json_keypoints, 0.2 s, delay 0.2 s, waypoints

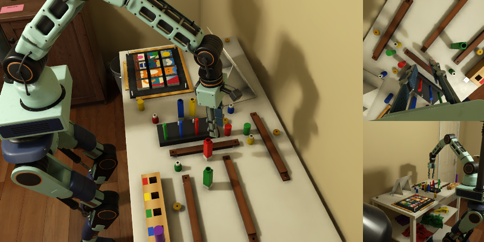R 582 -216 943, 10 -6 -99, -58 -82 -1, 38. Base. Camera 385 -901 1730, 8 68 -73, 99 -17 -4
{"arm": {"points": [570.6, -208.5, 1062.5, 598.9, -192.1, 943.5, 565.5, -239.6, 943.1]}, "base": [0.0, 0.0, 0.000]}

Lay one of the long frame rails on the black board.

{"arm": {"points": [596.9, -264.9, 1037.0, 626.5, -257.1, 917.4, 576.6, -286.9, 917.2]}, "base": [0.0, 0.3, 0.000]}
